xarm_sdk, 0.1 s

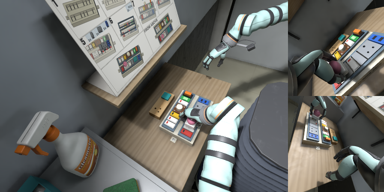R 373 -206 121, 0 0 -100, 71 71 0, 43, tips 13 11 104, 18 68 105, 4 67 105. L 346 94 77, 0 -1 -100, -100 0 0, 37, tips 13 -14 104, 17 -63 105, 4 -63 105. Base. Camera 269 408 671, 43 -44 -79, -82 -56 -14
right.set_servo_cartesian([373.3, -206.0, 121.3, 179.9, -0.1, 135.1])
right.set_gripper_position(457)
right.move_thumb(12.8, 11.4, 104.3)
right.move_index(17.6, 67.5, 105.3)
right.move_middle(3.5, 67.1, 105.0)
left.set_servo_cartesian([345.6, 94.4, 77.2, 180.0, -0.3, -90.2])
left.set_gripper_position(386)
left.move_thumb(12.5, -13.9, 104.4)
left.move_index(17.3, -62.9, 105.2)
left.move_middle(3.8, -63.3, 104.9)
base.move(0.0, 0.0, 0.0)

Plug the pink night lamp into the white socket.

right.set_servo_cartesian([373.3, -206.0, 121.4, 179.9, -0.1, 135.1])
right.set_gripper_position(460)
right.move_thumb(12.9, 11.1, 104.3)
right.move_index(17.9, 67.0, 105.3)
right.move_middle(3.5, 67.3, 105.0)
left.set_servo_cartesian([345.0, 93.9, 73.9, 180.0, -0.3, -90.2])
left.set_gripper_position(221)
left.move_thumb(16.5, -50.9, 90.9)
left.move_index(17.3, -38.9, 97.7)
left.move_middle(3.8, -50.3, 101.5)
